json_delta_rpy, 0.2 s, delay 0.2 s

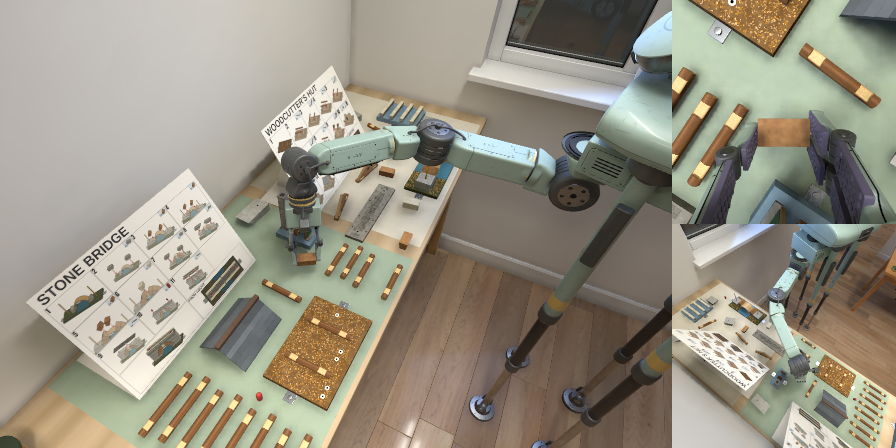R 630 544 61, -22 19 -96, 64 77 0, 47. Base. Camera 102 983 887, 48 -50 -72, -72 -69 0

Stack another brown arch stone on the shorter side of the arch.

{"arm": {"position": {"x": 0.4, "y": -38.8, "z": 26.2}, "rotation": {"roll": -1.9, "pitch": -2.3, "yaw": -2.3}, "grip": 0.32}}
